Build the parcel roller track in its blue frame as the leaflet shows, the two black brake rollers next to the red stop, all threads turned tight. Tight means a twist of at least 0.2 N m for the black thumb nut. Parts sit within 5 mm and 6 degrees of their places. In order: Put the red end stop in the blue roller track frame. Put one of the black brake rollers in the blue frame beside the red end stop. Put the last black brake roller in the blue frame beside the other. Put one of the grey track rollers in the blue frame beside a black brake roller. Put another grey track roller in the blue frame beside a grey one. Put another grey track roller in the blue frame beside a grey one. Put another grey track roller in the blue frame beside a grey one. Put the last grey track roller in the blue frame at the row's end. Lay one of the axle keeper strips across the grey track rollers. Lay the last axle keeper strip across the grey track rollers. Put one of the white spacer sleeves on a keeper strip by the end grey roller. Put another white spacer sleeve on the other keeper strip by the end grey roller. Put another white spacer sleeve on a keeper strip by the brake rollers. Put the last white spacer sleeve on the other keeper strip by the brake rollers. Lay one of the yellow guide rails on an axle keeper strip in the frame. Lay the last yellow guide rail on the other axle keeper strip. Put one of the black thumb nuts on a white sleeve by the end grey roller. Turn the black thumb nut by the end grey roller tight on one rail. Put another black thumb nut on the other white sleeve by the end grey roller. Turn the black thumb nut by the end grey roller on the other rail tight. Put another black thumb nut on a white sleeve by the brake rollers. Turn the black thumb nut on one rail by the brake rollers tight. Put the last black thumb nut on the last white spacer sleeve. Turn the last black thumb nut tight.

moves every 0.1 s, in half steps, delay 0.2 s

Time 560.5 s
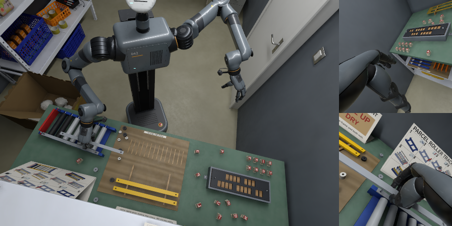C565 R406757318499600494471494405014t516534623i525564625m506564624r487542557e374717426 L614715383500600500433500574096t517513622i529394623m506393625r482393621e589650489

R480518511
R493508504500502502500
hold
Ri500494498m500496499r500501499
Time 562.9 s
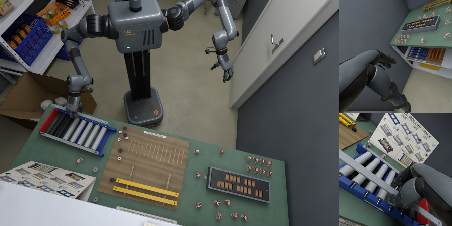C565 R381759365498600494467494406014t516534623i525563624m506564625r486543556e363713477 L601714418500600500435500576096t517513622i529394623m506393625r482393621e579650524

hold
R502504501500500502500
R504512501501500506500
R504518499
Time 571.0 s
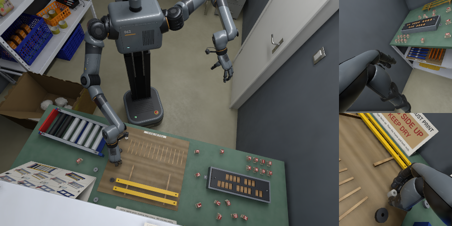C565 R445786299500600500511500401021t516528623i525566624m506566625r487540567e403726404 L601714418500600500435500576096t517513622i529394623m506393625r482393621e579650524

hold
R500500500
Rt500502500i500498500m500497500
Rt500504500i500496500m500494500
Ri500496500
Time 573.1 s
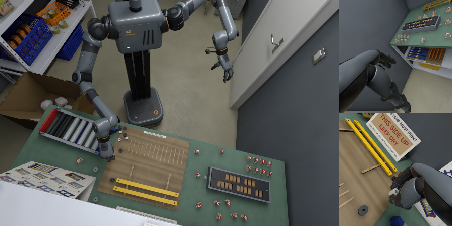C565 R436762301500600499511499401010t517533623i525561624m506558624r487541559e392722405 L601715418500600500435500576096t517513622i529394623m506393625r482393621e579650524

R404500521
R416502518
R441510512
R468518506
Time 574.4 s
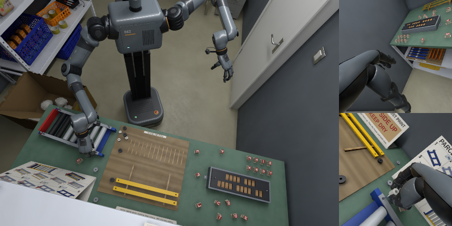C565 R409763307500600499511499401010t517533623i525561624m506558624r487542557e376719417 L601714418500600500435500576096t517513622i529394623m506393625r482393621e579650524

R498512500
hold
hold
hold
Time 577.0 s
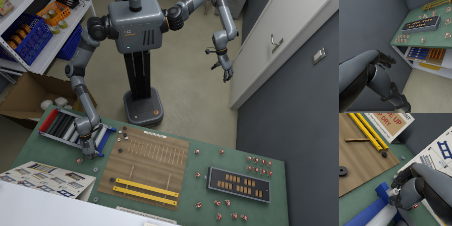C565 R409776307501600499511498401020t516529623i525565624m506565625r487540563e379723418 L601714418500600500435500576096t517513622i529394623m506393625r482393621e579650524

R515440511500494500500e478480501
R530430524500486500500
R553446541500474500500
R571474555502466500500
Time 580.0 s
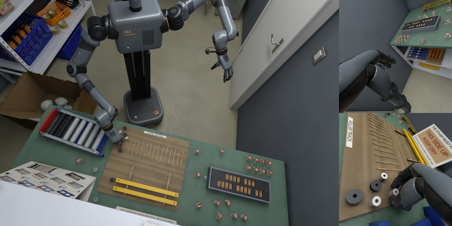C565 R441788330499600500559500419016t517530623i525563624m506563625r487540566e379726424 L601714418500600500435500576096t517513622i529394623m506393625r482393621e579649524

Rt500499500i500496500m500495500
Rt500501500i500501500m500499500
Rt500505498i500499499m500499498r500500499
Rt501510497i500498499m500498498r500500497
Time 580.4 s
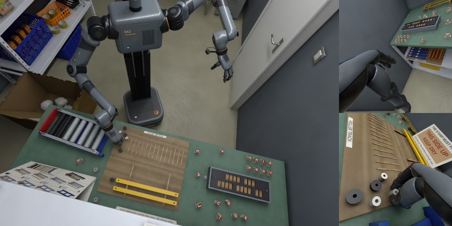C565 R441788330499600500559500419011t517531624i525560625m506559625r487540566e379726424 L601714418500600500435500576096t517513622i529394623m506393625r482393621e579649524

R500492500
R500476500t500506498i500497499r500500497
R500452500i500496499m500496499r500500497
R498428500
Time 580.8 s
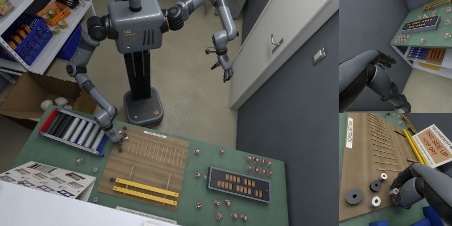C565 R441786330499600500559500419009t517534623i525561624m506560624r487540564e379726424 L601715418500600500435500576096t517513622i529394623m506393625r482393621e579649524

R495410503502498500500r500500497
R488402511502496500500
R472414527500492500500i500497499r500501497
R451442551500486500500
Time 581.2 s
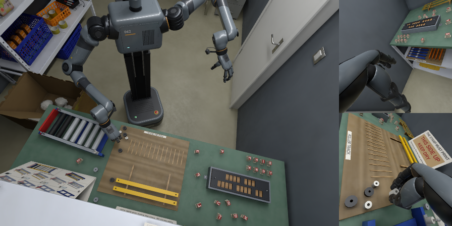C565 R440770331499600500559500420009t517534623i525560624m506559625r487540560e374722423 L601715418500600500435500576096t517513622i529394623m506393625r482393621e579649524

R438470568502482500500
R435488573502480500500r500501498
R447504560502484500500
R468518537502490500500
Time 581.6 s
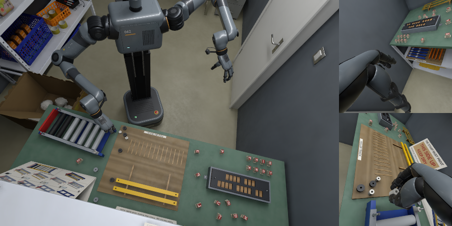C565 R430759342500600499568500426009t517534623i525560624m506559625r487541558e362712431 L601715418500600500435500576096t517513622i529394623m506393625r482393621e579649524

R485520516
R495512503
R498506500
hold
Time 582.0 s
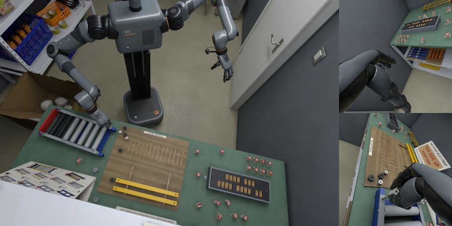C565 R424762349500600500572500431009t517534623i525560624m506559625r486542556e357707439 L601714418500600500435500576096t517513622i529394623m506393625r482393621e579649524

hold
hold
hold
R500504500498500499500
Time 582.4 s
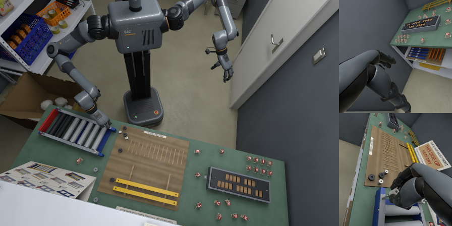C565 R424762349500600500572500431009t517534623i525560624m506559625r486542556e357707439 L601714418500600500435500576096t517513622i529394623m506393625r482393621e579649524

R500506502495500497500
R499508502493500498500
R499510504493500498500
R500516502
R500518500
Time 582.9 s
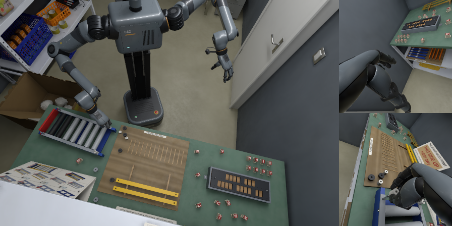C565 R424763349501600497572497431009t517534623i525560624m506559625r486542556e357708441 L601715418500600500435500576096t517513622i529394623m506393625r482393621e579649524

R500514500
hold
hold
hold
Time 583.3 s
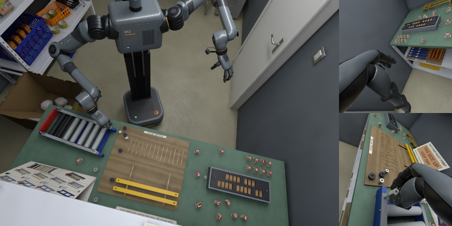C565 R424767350502600495572496431009t517534623i525560624m506559625r486542556e357709442 L601714418500600500435500576096t517513622i529394623m506393625r482393621e579649524

R500510500
R502520500
R502528500
R500532500
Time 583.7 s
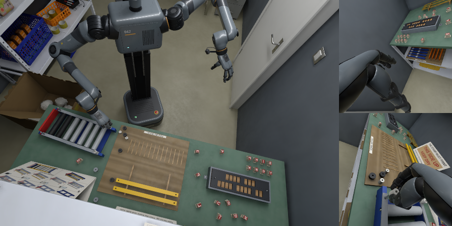C565 R424767350502600496572496431009t517534623i525560624m506559625r486542556e357710443 L601714418500600500435500576096t517513622i529394623m506393625r482393621e579649524

R500530500
R498524500
R500514500
hold
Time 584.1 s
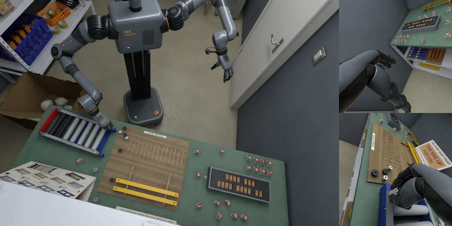C565 R424774350502600496572496431009t517534623i525560624m506559625r486542556e359712443 L601714418500600500435500576096t517513622i529394623m506393625r482393621e579649524

R500500500
hold
Rt501504499i500498499
Rt500501500i500499500m500499500
Rt500499500i500501500m500501500
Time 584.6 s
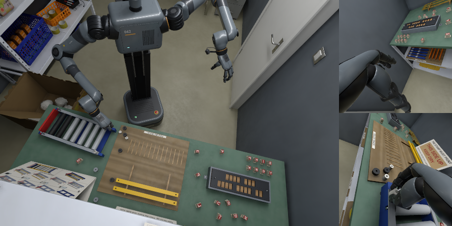C565 R424776350502600496572496431009t517534623i525560624m506559625r486542556e360713443 L601714418500600500435500576096t517513622i529394623m506393625r482393621e579649524

Rt500499500i500501500m500502500
Rt500498500i500502500m500502500
Rt500498500i500503500m500503500
Rt500497500i500503500m500503500
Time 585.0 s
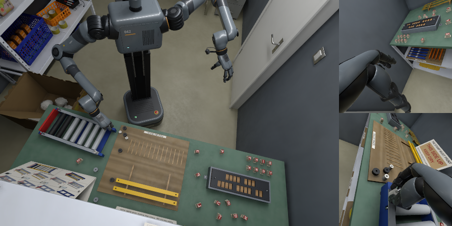C565 R424776350502600496572496431012t517532623i525561624m506560625r486542556e360713443 L601714418500600500435500576096t517513622i529394623m506393625r482393621e579649524

Rt500498500m500504500r500499503
Ri500502500r500499505
Rt500499500r500499505
R500498500r500499506
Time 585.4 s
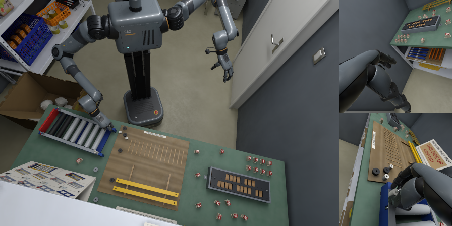C565 R424776350502600496572496431018t517529623i525564624m506564625r487542557e360713443 L601714418500600500435500576096t517513622i529394623m506393625r482393621e579649524

R500484500r500499505
R500464500r500500504
R505440497500506500500
R513428493500516500500r500500501
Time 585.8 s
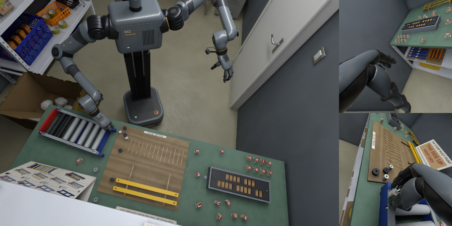C565 R424774350502600496572496431020t517529623i525565624m506566625r487540564e359713443 L601714418500600500435500576096t517513622i529394623m506393625r482393621e579649524

R522446489500528500500
R527476485502534500500
R529492485502536501500
R529498485502538501500
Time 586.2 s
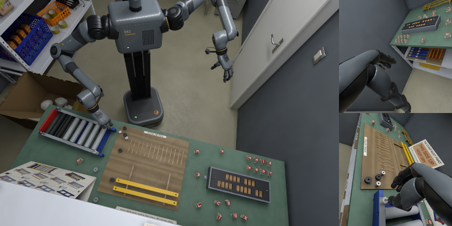C565 R427762348501600495564495423020t517529623i525565624m506566625r487540566e359712442 L601714418500600500435500576096t517513622i529394623m506393625r482393621e579649524

R529502485500538500500
R529502485500538500500
R528500487500536500500
R528498487500536500500
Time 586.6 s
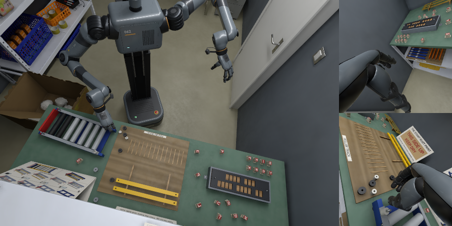C565 R433761345500600497540497408020t517529623i525565624m506566625r487540566e368722440 L601714418500600500435500576096t517513622i529394623m506393625r482393621e579649524

R529500485502538501500
R529500485502538501500
R529502485500536500500
R527500485500536500500
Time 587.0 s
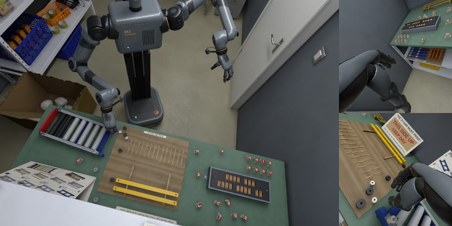C565 R439761342500600498512498401020t517529623i525565624m506566625r487540566e378731436 L601714418500600500435500576096t517513622i529394623m506393625r482393621e579649524

R527500485500538500500
R527500485502538500500
R529500485502536500500e554510466
R529502483500536500500
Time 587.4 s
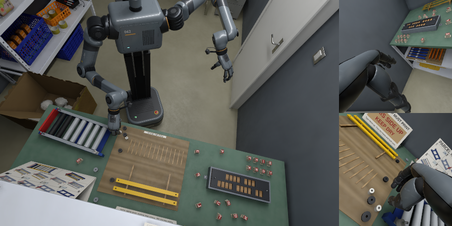C565 R444761339500600498484498401020t517529623i525565624m506566625r487540566e390736430 L601714418500600500435500576096t517513622i529394623m506393625r482393621e579649524

R527516485500536500500
R524532488500534500500
R519554491500526500500
R513572493500518500500
